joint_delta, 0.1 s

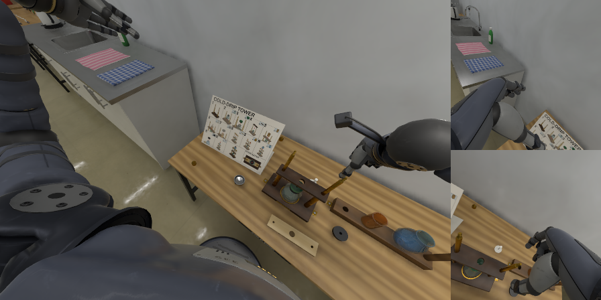R joints 100 57 -93 136 61 -97 99, 449 -219 1089, 0 -1 -100, 92 -39 0, 44, tips 15 6 124, 15 88 126, 6 44 74, -10 41 66, -21 39 60. L joints 44 68 14 117 67 -98 86, 482 423 1333, 59 -50 -64, -64 -77 0, 96, tips 15 12 123, 21 -106 124, 4 -106 125, -13 -107 122, -28 -104 102. Torso joints 749. Base. Camera 122 28 1452, 56 21 -80, 35 -94 0

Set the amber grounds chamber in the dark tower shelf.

R500498500500500499501499t500500500i500500500m500500499r500500500l500500500 L496499503498498502497500 B479501445
